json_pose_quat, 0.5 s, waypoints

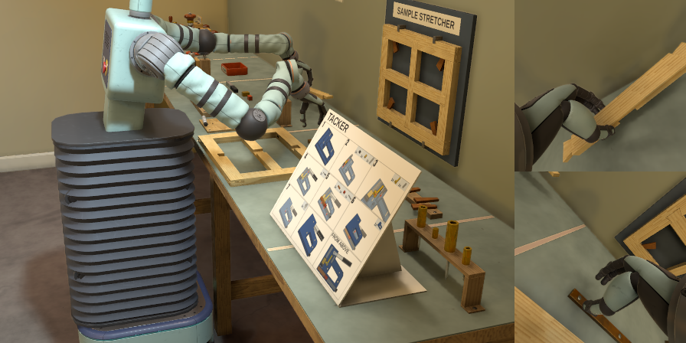R 578 -98 73, 0 1 -100, 100 3 0, 42, tips 13 12 104, 18 66 105, 3 67 105. L 710 332 78, 2 -7 -100, -95 -31 0, 26, tips 12 -19 104, 18 -58 105, 4 -59 105. Base. Camera -159 -1918 693, 27 89 -37, 96 -29 0
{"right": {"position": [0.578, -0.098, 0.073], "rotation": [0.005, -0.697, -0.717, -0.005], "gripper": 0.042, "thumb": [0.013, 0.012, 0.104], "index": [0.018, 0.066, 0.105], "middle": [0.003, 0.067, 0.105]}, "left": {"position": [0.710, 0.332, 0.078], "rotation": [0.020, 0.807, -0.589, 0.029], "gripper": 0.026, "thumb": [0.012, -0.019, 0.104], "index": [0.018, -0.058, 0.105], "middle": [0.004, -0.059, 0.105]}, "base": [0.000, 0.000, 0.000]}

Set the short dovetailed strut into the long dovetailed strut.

{"left": {"position": [0.710, 0.332, 0.082], "rotation": [0.026, 0.807, -0.589, 0.039], "gripper": 0.011, "thumb": [0.016, -0.047, 0.094], "index": [0.017, -0.039, 0.099], "middle": [0.004, -0.048, 0.101]}}
